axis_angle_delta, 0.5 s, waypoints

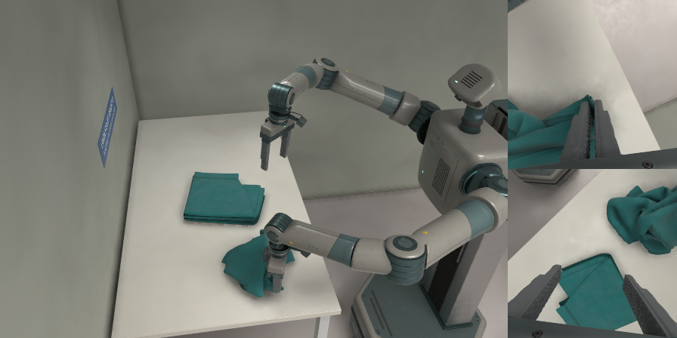R 682 -117 1096, 6 -4 -100, 76 65 2, 94. L 732 245 863, 0 0 -100, 33 94 0, 7. Base. Camera 926 1119 2007, -11 -79 -60, -99 14 -1

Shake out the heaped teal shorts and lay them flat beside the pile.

right position: -1.2 5.3 -4.1; rotation: 0.05 0.02 -1.00 22.2; gripper: 8.0
left position: 0.7 2.0 0.9; rotation: 0.07 -0.02 1.00 2.9; gripper: 0.8
